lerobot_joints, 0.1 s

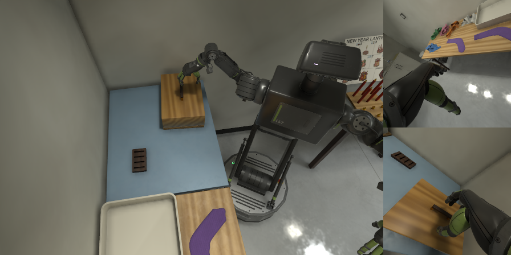R joints -46 5 115 133 67 -99 0, -50 -541 245, 0 -2 -100, 48 -88 2, 67, tips 15 6 124, 23 88 125, 7 87 125, -10 40 66, -21 39 59. L joints 46 69 -16 117 78 -91 17, 433 338 344, 0 1 -100, -96 29 1, 96, tips 15 12 123, 21 -106 124, 4 -106 125, -13 -107 122, -28 -104 102. Torso joints 462. Base. Camera 800 -146 1236, -50 -22 -84, -41 91 0
{"right_j1.pos": -46.0, "right_j2.pos": 4.8, "right_j3.pos": 115.0, "right_j4.pos": 133.5, "right_j5.pos": 67.4, "right_j6.pos": -99.1, "right_j7.pos": -0.5, "right_grip.pos": 70, "right_thumb_x.pos": 14.8, "right_thumb_y.pos": 5.7, "right_thumb_z.pos": 124.1, "right_index_x.pos": 23.4, "right_index_y.pos": 87.6, "right_index_z.pos": 125.3, "right_middle_x.pos": 6.9, "right_middle_y.pos": 87.3, "right_middle_z.pos": 124.9, "right_ring_x.pos": -10.0, "right_ring_y.pos": 40.3, "right_ring_z.pos": 66.0, "right_little_x.pos": -21.5, "right_little_y.pos": 38.7, "right_little_z.pos": 59.5, "left_j1.pos": 46.4, "left_j2.pos": 68.8, "left_j3.pos": -16.0, "left_j4.pos": 116.8, "left_j5.pos": 77.7, "left_j6.pos": -90.7, "left_j7.pos": 17.4, "left_grip.pos": 100, "left_thumb_x.pos": 15.0, "left_thumb_y.pos": 12.0, "left_thumb_z.pos": 123.1, "left_index_x.pos": 21.1, "left_index_y.pos": -105.6, "left_index_z.pos": 124.2, "left_middle_x.pos": 4.0, "left_middle_y.pos": -106.2, "left_middle_z.pos": 125.3, "left_ring_x.pos": -12.5, "left_ring_y.pos": -106.9, "left_ring_z.pos": 121.5, "left_little_x.pos": -28.1, "left_little_y.pos": -104.4, "left_little_z.pos": 102.2, "t1.pos": 461.9, "forward.pos": 0.0, "left.pos": 0.0, "turn_left.pos": 0.0}

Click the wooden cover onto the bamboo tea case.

{"done": true}
